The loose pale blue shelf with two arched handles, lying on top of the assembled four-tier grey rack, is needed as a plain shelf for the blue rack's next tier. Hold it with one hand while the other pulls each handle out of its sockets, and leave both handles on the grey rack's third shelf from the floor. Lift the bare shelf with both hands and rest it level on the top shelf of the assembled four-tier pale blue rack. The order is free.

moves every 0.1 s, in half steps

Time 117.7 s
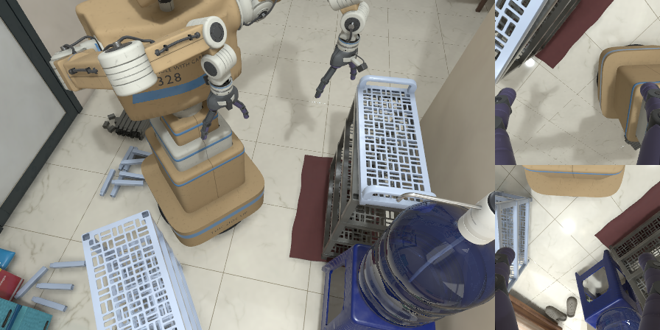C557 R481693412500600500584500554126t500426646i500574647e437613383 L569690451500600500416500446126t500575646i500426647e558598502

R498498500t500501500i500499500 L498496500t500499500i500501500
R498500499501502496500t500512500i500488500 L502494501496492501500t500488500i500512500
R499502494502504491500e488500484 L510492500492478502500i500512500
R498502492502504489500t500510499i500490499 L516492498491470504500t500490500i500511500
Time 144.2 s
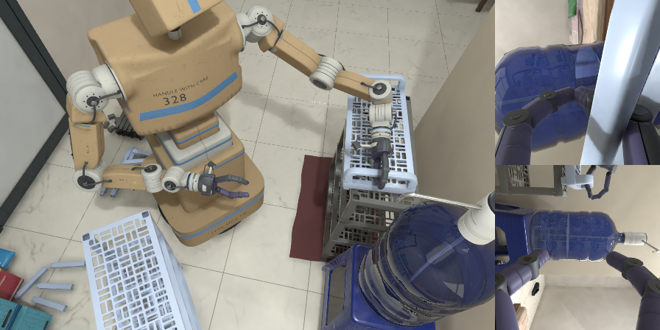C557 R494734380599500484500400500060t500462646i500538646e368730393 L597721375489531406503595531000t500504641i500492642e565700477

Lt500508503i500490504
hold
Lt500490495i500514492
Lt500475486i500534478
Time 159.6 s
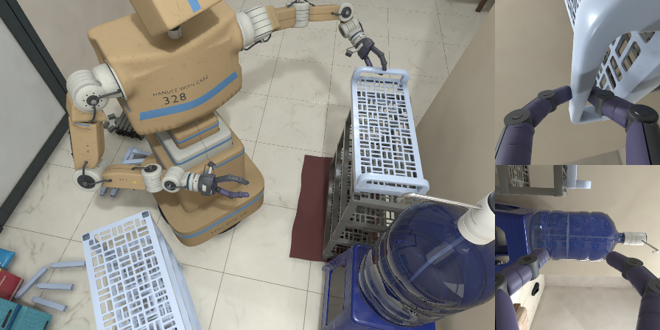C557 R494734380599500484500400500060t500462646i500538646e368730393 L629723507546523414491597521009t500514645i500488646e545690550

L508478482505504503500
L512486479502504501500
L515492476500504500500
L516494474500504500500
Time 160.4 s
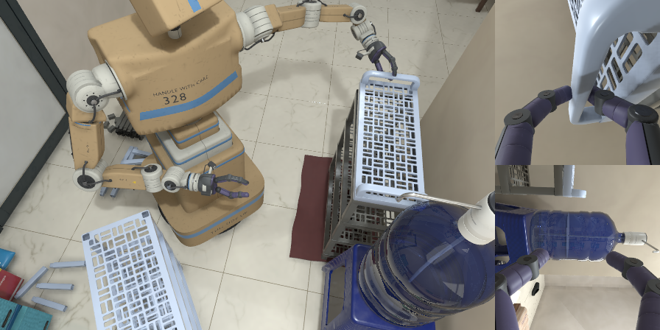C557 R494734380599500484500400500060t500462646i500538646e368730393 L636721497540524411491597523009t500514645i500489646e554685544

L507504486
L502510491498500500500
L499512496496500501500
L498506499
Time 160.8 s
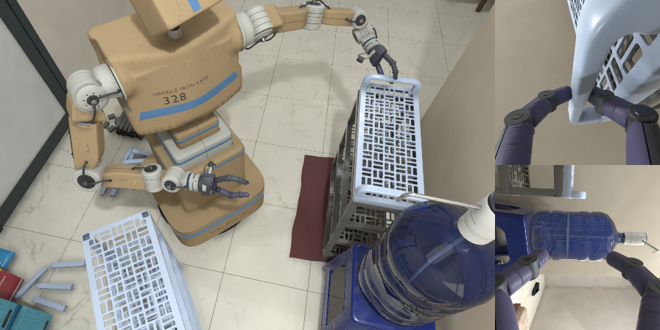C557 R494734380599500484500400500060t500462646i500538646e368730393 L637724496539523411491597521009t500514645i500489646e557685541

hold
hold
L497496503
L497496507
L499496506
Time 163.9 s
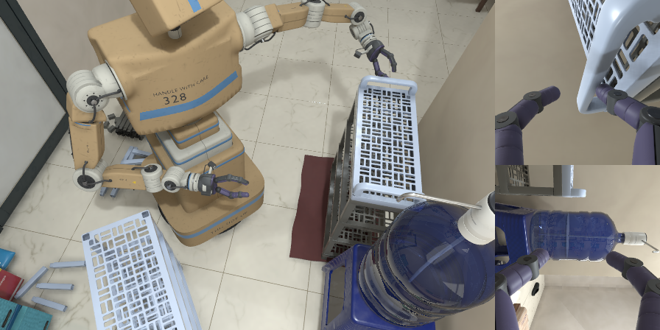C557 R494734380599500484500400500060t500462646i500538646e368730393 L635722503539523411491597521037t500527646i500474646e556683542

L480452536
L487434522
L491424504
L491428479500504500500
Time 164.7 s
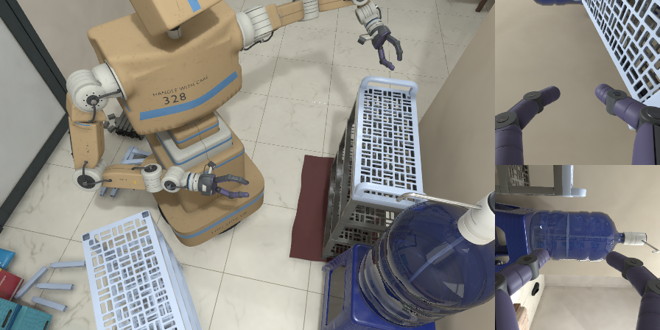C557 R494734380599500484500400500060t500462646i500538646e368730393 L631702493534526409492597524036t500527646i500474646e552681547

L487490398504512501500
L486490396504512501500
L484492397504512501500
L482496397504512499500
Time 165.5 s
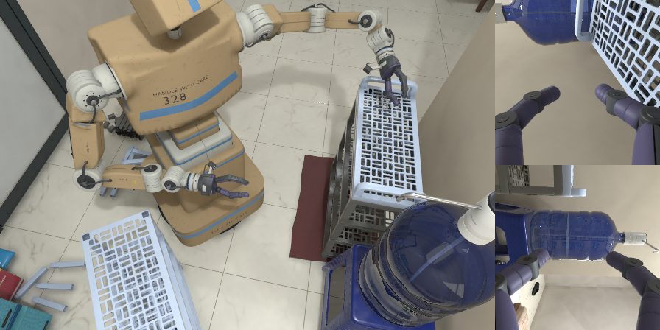C557 R494734380599500484500400500060t500462646i500538646e368730393 L623703446517530406495595530036t500527646i500474646e560687536

L470514398498510500500
L469514402498510500500
L469514402500510498500
L470516406500510498500
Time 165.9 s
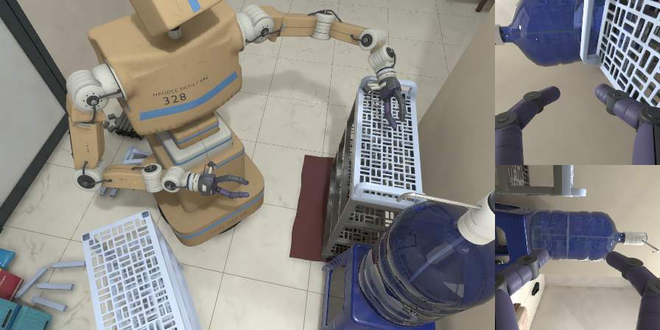C557 R494734380599500484500400500060t500462646i500538646e368730393 L617707424509530405498596529036t500527646i500474646e565687528

L472520406498510500500
L475526411
L476532415500502500500
L477538419
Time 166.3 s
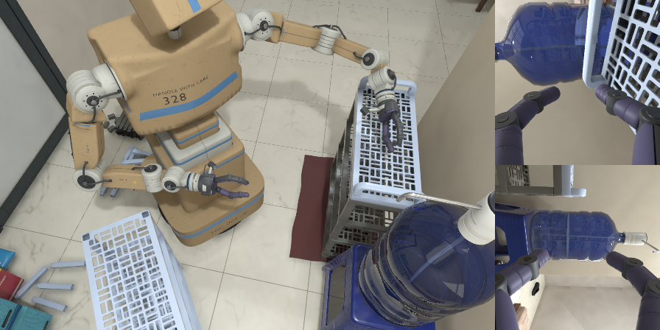C557 R494734380599500484500400500060t500462646i500538646e368730393 L612713405506529404498596529036t500527646i500474646e569692513

L480542423
L482544424
L484542430
L488526458
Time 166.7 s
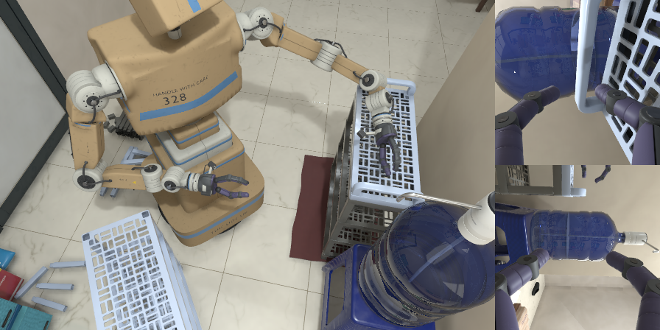C557 R494734380599500484500400500060t500462646i500538646e368730393 L609722389505529404498596529036t500527646i500474646e568699499

hold
L496498501
hold
hold
hold
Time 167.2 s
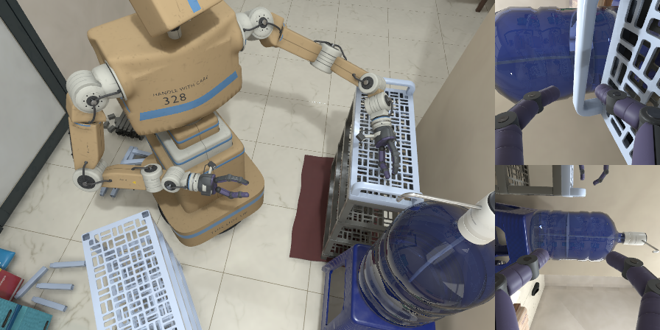C557 R494734380599500484500400500060t500462646i500538646e368730393 L609723388506529404498596529036t500527646i500474646e568699497

hold
L499498502
hold
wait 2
L490508492497500497500
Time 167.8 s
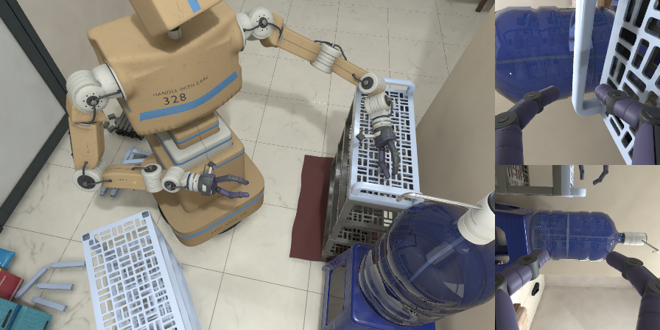C557 R494734380599500484500400500060t500462646i500538646e368730393 L609723388506529404498596529036t500527646i500474646e568699497

L481518482493500496500
L482518475
L486512476498500499500
L495504477
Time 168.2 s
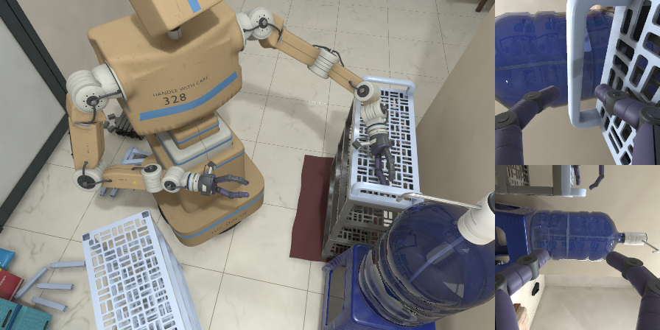C557 R494734380599500484500400500060t500462646i500538646e368730393 L606727384506526404500597526036t500527646i500474646e566703494

L498502474
L499500471
L496500474
L499500486
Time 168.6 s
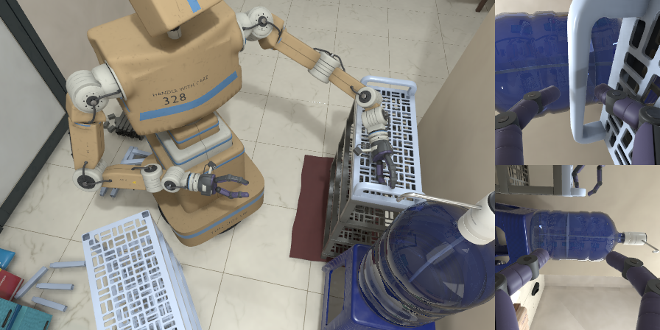C557 R494734380599500484500400500060t500462646i500538646e368730393 L606727378506526404500597526036t500526646i500474646e565702488

hold
L496498501t500501500
hold
hold
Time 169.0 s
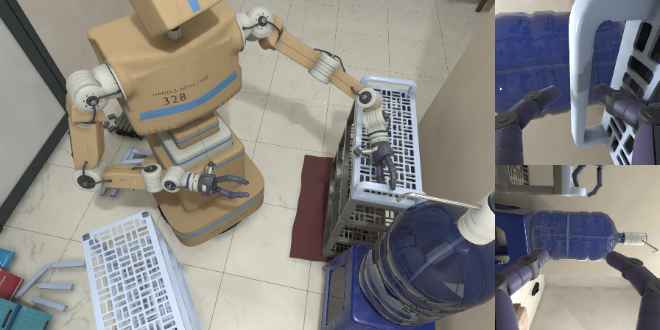C557 R494734380599500484500400500060t500462646i500538646e368730393 L606728377506526404501597526036t500526646i500474646e566702487

hold
Lt500495500i500504500
hold
Lt500495500i500504500
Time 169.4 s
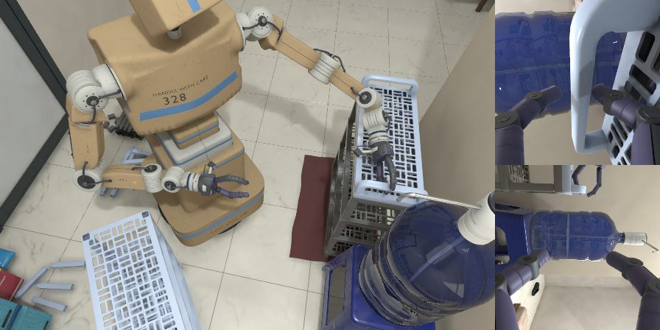C557 R494734380599500484500400500060t500462646i500538646e368730393 L606728377506526404501597526031t500523646i500476646e565702487

Lt500495500i500504500
Lt500495500i500504500
Lt500495500i500504500
Lt500495500i500504500
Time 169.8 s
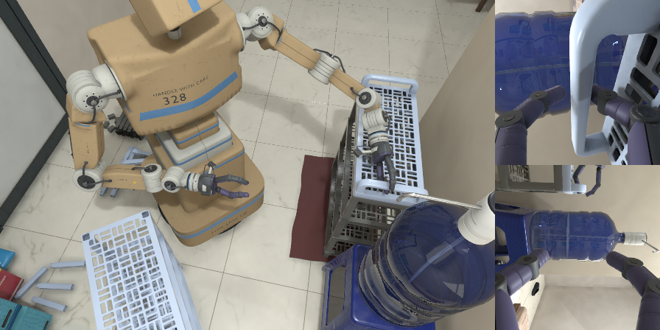C557 R494734380599500484500400500060t500462646i500538646e368730393 L606728377506526404500597526020t500517646i500480646e565702487

Lt500495500i500504500
Lt500495500i500504500
Lt500501500i500504501
Li500504501
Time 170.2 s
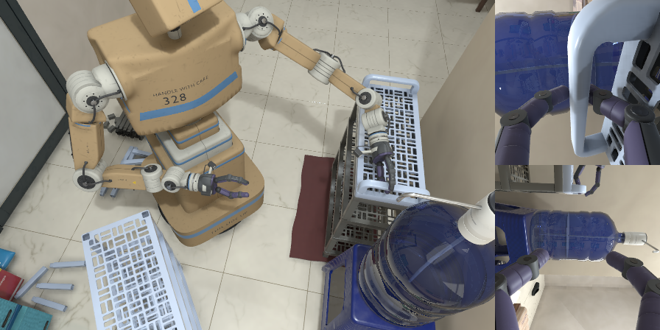C557 R494734380599500484500400500060t500462646i500538646e368730393 L606728377506526404500597526012t500513646i500485646e565702487

Lt500494498i500505498
Lt500484494i500517492
Lt500477489i500528484
Lt500477487i500531481
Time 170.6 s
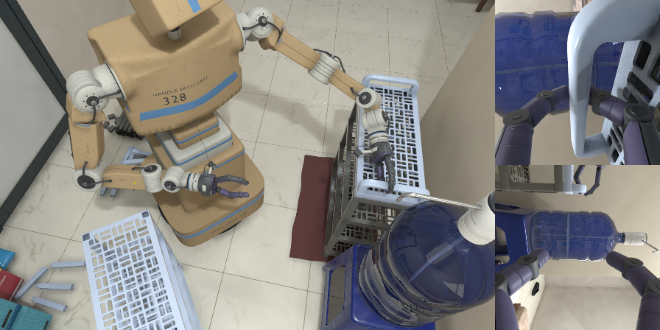C557 R494734380599500484500400500060t500462646i500538646e368730393 L606728377506526404500597526007t500511646i500487646e565702487

Lt500477488i500532481
Lt500478489
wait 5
L499494502
hold
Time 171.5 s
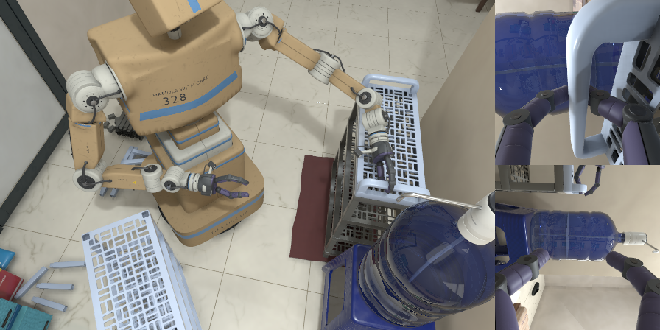C557 R494734380599500484500400500060t500462646i500538646e368730393 L606728377506526404500597526005t500509645i500488646e565702487

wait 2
Lt500489495i500517493
Lt500499500i500501500
Lt500502500i500498500
Lt500504499i500497499
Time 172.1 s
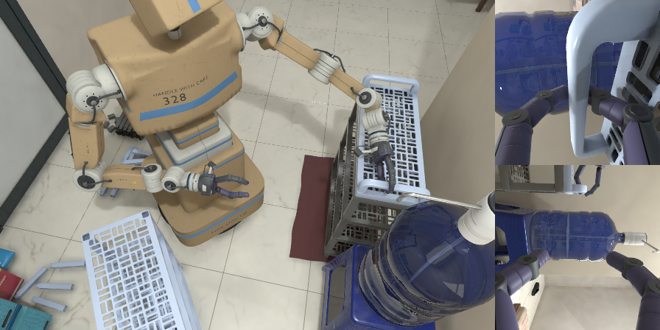C557 R494734380599500484500400500060t500462646i500538646e368730393 L606728377506526404500597526010t500512646i500485647e565702487

Lt500507499i500495499
Lt500508500i500494500
Lt500506500i500497501
Lt500502501
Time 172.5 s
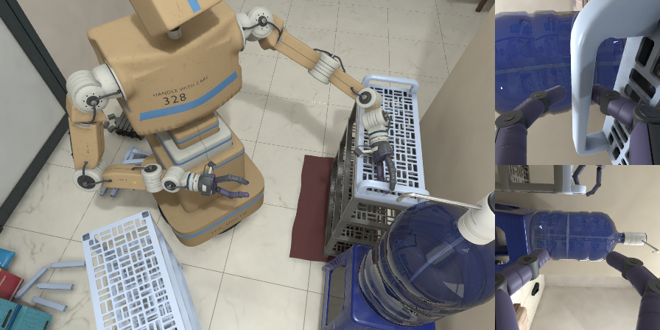C557 R494734380599500484500400500060t500462646i500538646e368730393 L607728377506525403500597526024t500520646i500480646e565702487

hold
Lt500499500i500501500
hold
hold
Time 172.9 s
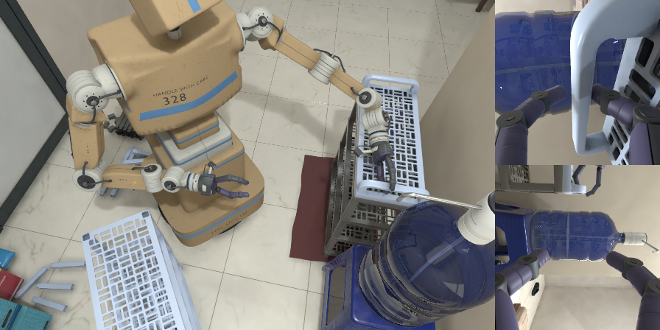C557 R494734380599500484500400500060t500462646i500538646e368730393 L607728377506525404500597526023t500520646i500481647e565702487

hold
hold
L496496499
hold
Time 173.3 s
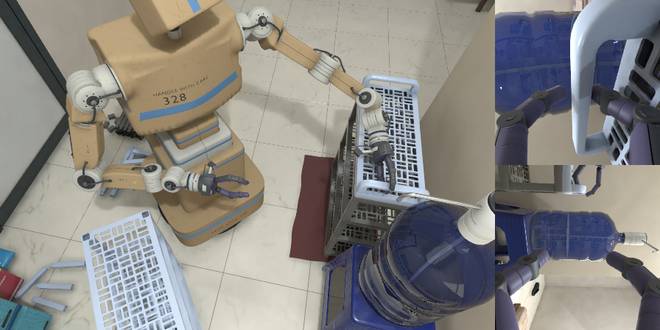C557 R494734380599500484500400500060t500462646i500538646e368730393 L606728377506526404500597526022t500520646i500481647e565702487

hold
hold
hold
hold
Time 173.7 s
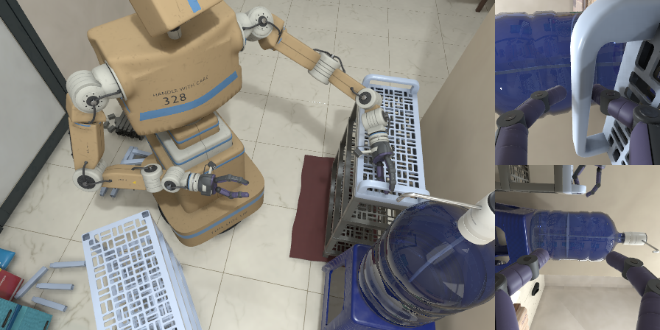C557 R494734380599500484500400500060t500462646i500538646e368730393 L606728377506525404500597526022t500520646i500481647e565702487

hold
hold
hold
hold
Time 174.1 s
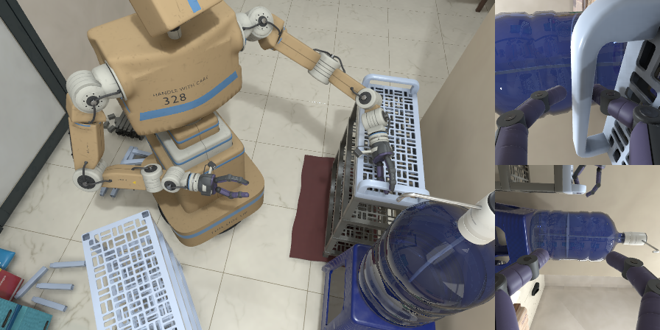C557 R494734380599500484500400500060t500462646i500538646e368730393 L606728377506525404500597526022t500520646i500481647e565702487

hold
hold
L505496505
L514496507499500502500
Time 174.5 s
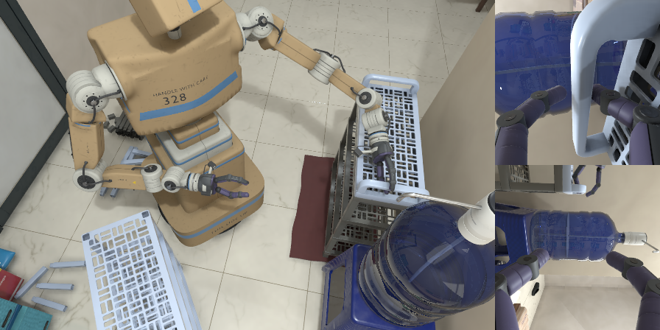C557 R494734380599500484500400500060t500462646i500538646e368730393 L607728377506525404500597526022t500520646i500481647e565702487

L518496506
L518496506500500502500
L518494506
L516496507500500502500
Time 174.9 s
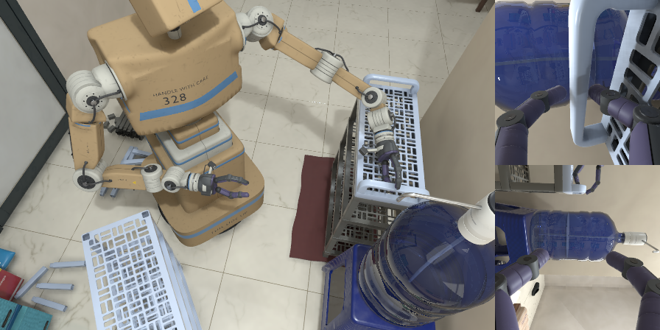C557 R494734380599500484500400500060t500462646i500538646e368730393 L611728378506525403499597525022t500520646i500481647e567699484

L509496504
hold
hold
hold
Lt500496500i500505500
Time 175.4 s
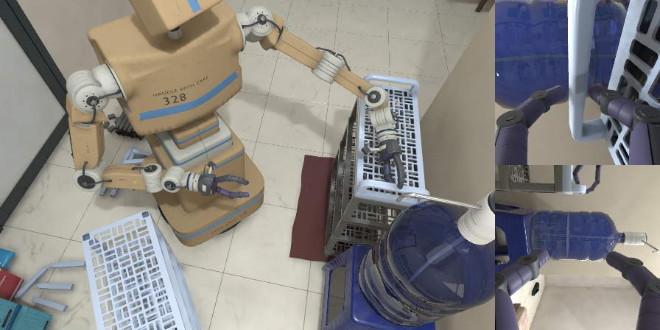C557 R494734380599500484500400500060t500462646i500538646e368730393 L613728379505525403498597525022t500520646i500481647e567698483

hold
Lt500496500i500505500
Lt500496500i500505500
Lt500496500i500505500
Lt500496498i500507497
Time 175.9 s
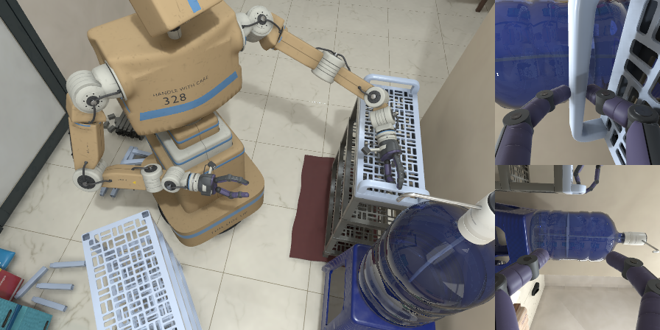C557 R494734380599500484500400500060t500462646i500538646e368730393 L613728379505525403498597525013t500515646i500486647e567698483

Lt500488494i500519490
Lt500480490i500530483
Lt500478489i500531482
Lt500478489i500531482
L496496501
hold
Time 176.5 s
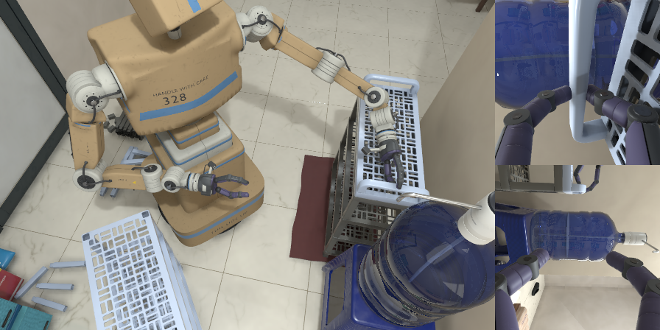C557 R494734380599500484500400500060t500462646i500538646e368730393 L613728379505525403498597525009t500513645i500488646e567698483

hold
hold
L497488503498498500500
L497478505496498501500
L497474507496500501500
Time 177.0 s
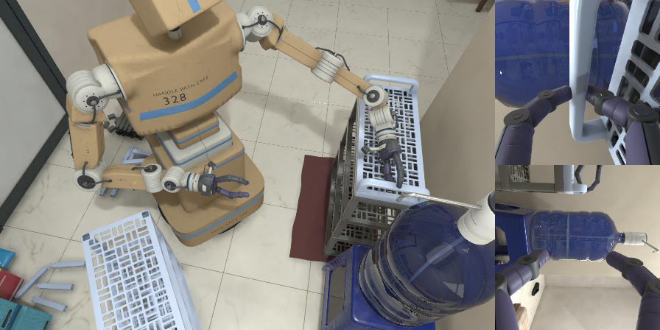C557 R494734380599500484500400500060t500462646i500538646e368730393 L613727379506524403497597524009t500513645i500488646e567699485

L497478505496502499500
L497480505495500497500
L495480505496500493500
L493484504496500491500
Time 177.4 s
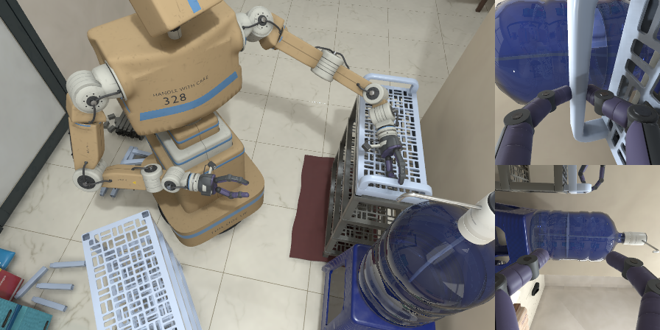C557 R494734380599500484500400500060t500462646i500538646e368730393 L613722380506521402500598521009t500513645i500488646e567699487

L493488504497500488500
L495488503497498488500
L495490503497498488500
L492490502497500488500
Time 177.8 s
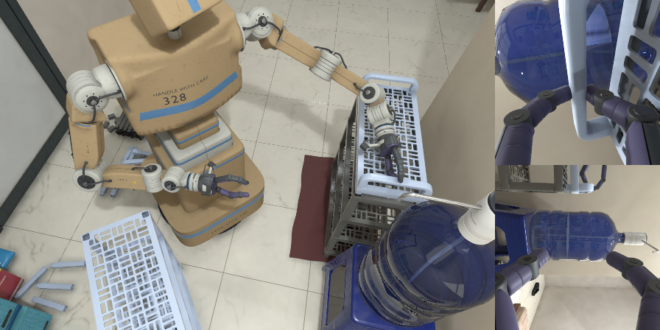C557 R494734380599500484500400500060t500462646i500538646e368730393 L612721380509518402507598518009t500513645i500488646e566701490

L491490504497500488500
L493488504495500489500
L495490503497500488500
L494492501498500492500
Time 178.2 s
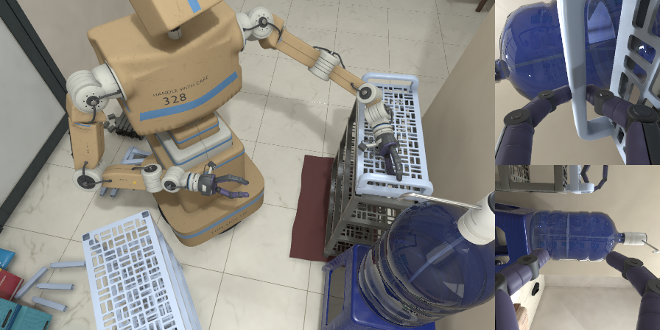C557 R494734380599500484500400500060t500462646i500538646e368730393 L611719381510515402516597516009t500513645i500488646e566702492

hold
hold
hold
L497496503499500494500
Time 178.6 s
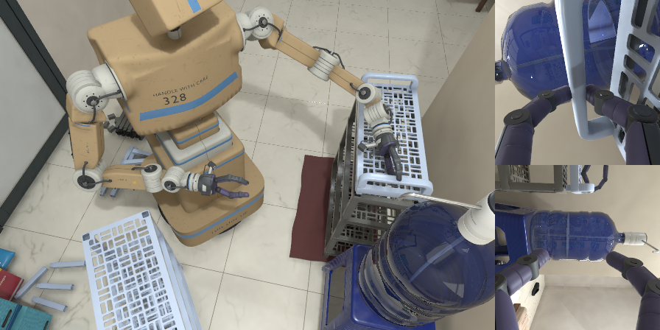C557 R494734380599500484500400500060t500462646i500538646e368730393 L611719381510514402516597516009t500513645i500488646e565703492

L494494501498500490500
L492494502498500490500
L492496502498502492500
L488496503500502492500
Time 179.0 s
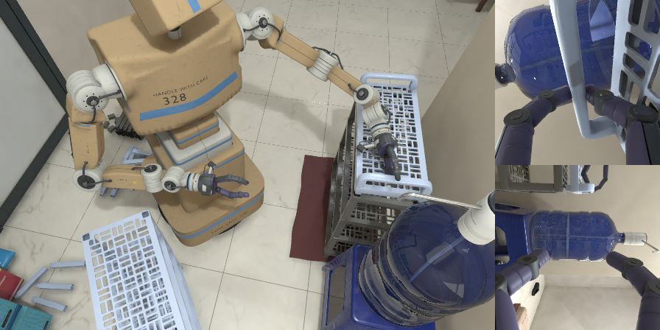C557 R494734380599500484500400500060t500462646i500538646e368730393 L610719381511512401521597514008t500513645i500488646e565704493

L484496504501502494500
L478494503499504496500
L474496504500506498500
L472494504500508498500
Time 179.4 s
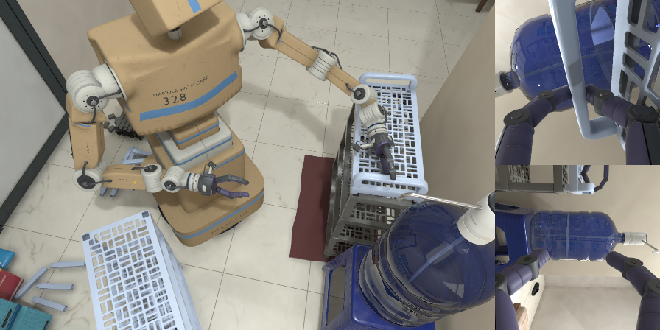C557 R494734380599500484500400500060t500462646i500538646e368730393 L607719381509512401524596514008t500513645i500488646e564705495

L474496504500508498500
L484496502
hold
hold
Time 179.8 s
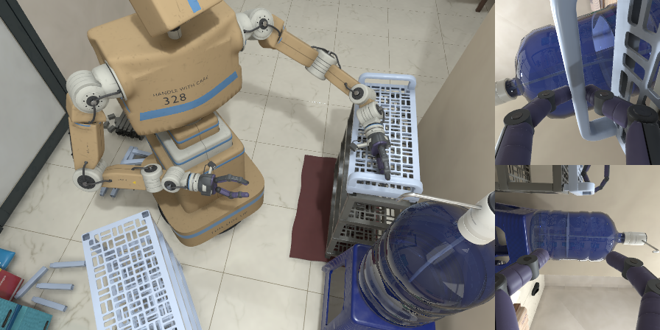C557 R494734380599500484500400500060t500462646i500538646e368730393 L603719381505512401524596513008t500513645i500488646e564705496

hold
hold
hold
L500496502503500505500
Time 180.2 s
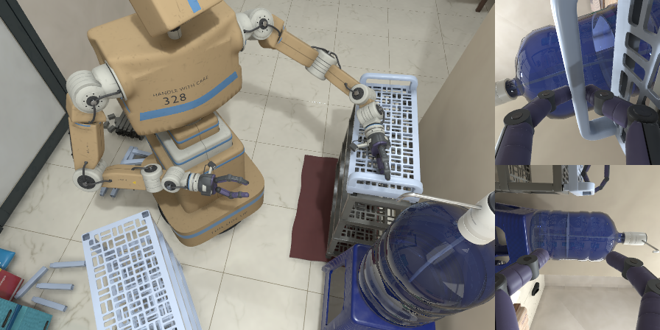C557 R494734380599500484500400500060t500462646i500538646e368730393 L603719381505512401524596512008t500513645i500488646e564705496

L502496501506500515500
L502496501506500519500
L502498501506502519500
L502496501506502517500
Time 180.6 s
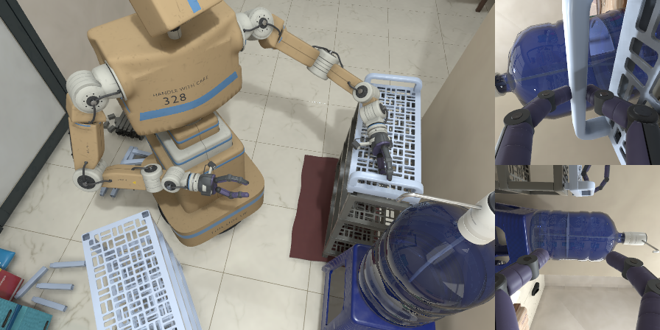C557 R494734380599500484500400500060t500462646i500538646e368730393 L604719381504515401513598516008t500513645i500488646e565703494

L502496501506500517500
L504496501508500517500
L504494501508500515500
L506494501506500515500
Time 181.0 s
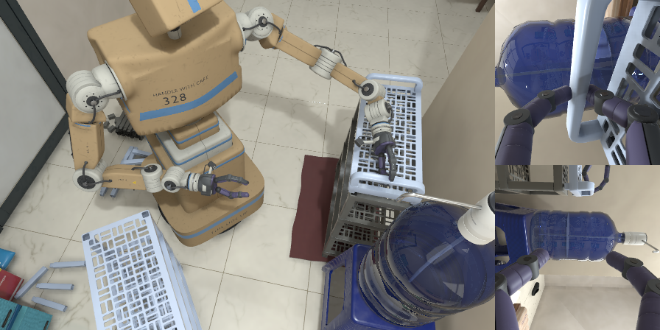C557 R494734380599500484500400500060t500462646i500538646e368730393 L605719381500521402500598521009t500514645i500488646e567700491

L506494499506500515500
L506494499508500517500t500477488i500530483
L504492499508500517500
L504492499506500517500
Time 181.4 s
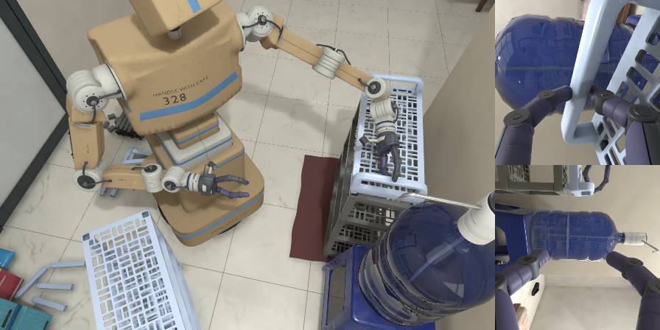C557 R494734380599500484500400500060t500462646i500538646e368730393 L607719380497524403489596524010t500514646i500488646e568697487

L504494499506500515500
L500494500504500509500
L498492500503498505500
hold
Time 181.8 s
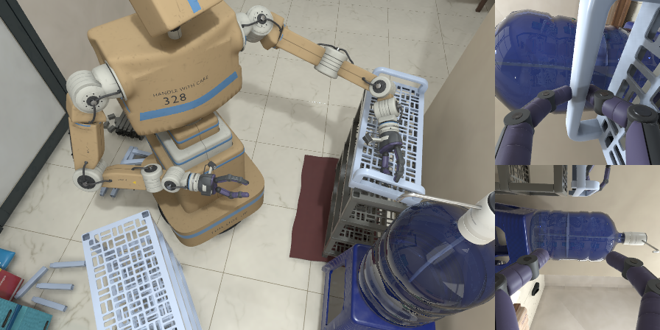C557 R494734380599500484500400500060t500462646i500538646e368730393 L608719380496526404482595526009t500513645i500488646e569694485

L496496501
hold
hold
hold
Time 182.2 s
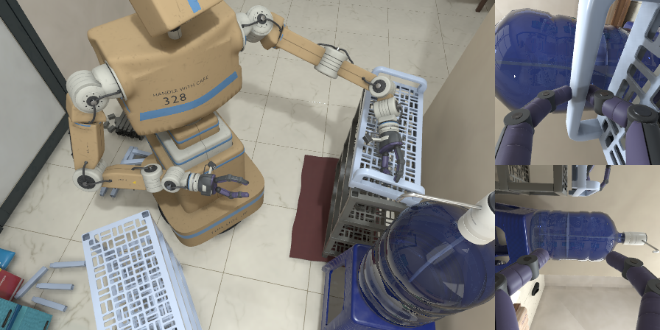C557 R494734380599500484500400500060t500462646i500538646e368730393 L608719380496527404481594527009t500513645i500488646e569694485

hold
L484496504500506500500
L470496505500512498500
L462494505500516498500
